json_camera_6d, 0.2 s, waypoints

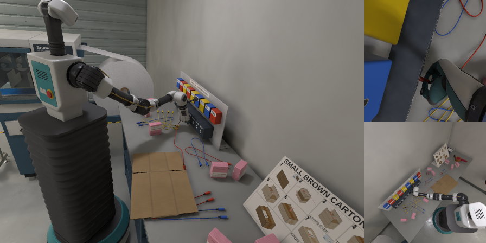R 38 -20 1530, 10 23 97, 12 96 -24, 0, tips 17 37 106, 18 57 108, 6 44 65, -10 40 59, -20 38 54. Base. Camera 764, 9 -88 -47
{"arm": {"position": [0.038, -0.020, 1.530], "rotation": [0.987, -0.146, -0.071, 0.125, 0.962, -0.241], "gripper": 0.000, "thumb": [0.017, 0.037, 0.106], "index": [0.018, 0.057, 0.108], "middle": [0.006, 0.044, 0.065], "ring": [-0.010, 0.040, 0.059], "little": [-0.020, 0.038, 0.054]}, "base": [0.000, 0.000, 0.000]}

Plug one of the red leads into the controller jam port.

{"arm": {"position": [0.037, -0.021, 1.529], "rotation": [0.986, -0.147, -0.072, 0.126, 0.962, -0.241], "gripper": 0.000, "thumb": [0.018, 0.040, 0.104], "index": [0.020, 0.054, 0.106], "middle": [0.006, 0.044, 0.065], "ring": [-0.010, 0.040, 0.059], "little": [-0.021, 0.039, 0.054]}, "base": [0.000, 0.000, 0.000]}
